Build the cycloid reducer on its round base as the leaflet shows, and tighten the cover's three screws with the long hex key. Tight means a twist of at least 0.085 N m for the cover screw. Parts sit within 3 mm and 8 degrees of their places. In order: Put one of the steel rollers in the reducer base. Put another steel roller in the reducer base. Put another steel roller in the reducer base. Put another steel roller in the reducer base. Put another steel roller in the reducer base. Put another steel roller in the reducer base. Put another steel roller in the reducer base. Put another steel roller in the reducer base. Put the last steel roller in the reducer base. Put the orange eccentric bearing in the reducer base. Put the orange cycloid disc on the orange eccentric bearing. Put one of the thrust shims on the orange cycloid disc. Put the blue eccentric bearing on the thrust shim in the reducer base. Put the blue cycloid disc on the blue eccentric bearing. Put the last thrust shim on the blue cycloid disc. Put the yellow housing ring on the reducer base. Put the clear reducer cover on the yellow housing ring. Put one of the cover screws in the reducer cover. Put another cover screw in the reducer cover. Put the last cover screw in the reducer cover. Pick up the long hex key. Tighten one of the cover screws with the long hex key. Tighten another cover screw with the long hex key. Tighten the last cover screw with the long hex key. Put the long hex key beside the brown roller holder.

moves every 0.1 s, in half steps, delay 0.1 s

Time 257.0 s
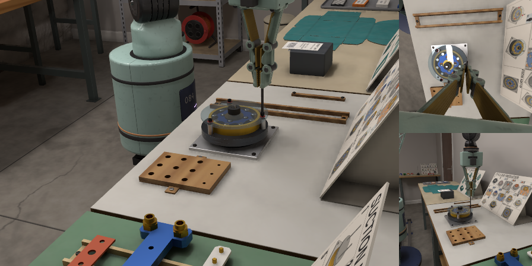C525 R531604541500600500576500435004e492451630

R500502500500586500500
R500502500500586500500
R500502500500586500500
R500502500500586500500
R500502500500586500500
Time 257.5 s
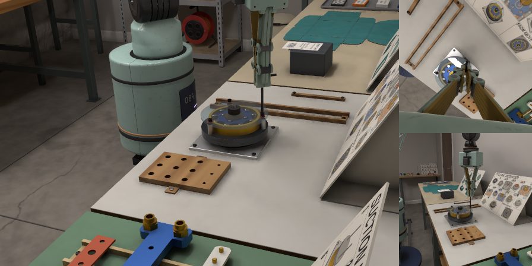C525 R531604541500600500510500401004e492451630

R500502500500586500500
R500502500500584500500
R500502500501584499500
R499502499501586499500
R500502500500586500500
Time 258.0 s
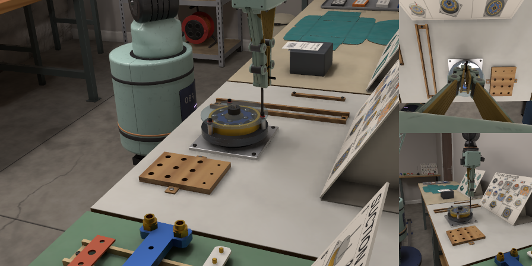C525 R531604541500600499438499421004e492451630

R500502500500586500500
R500502500500584500500
R500502500501584499500
R500502500500586500500
R500502500500584500500
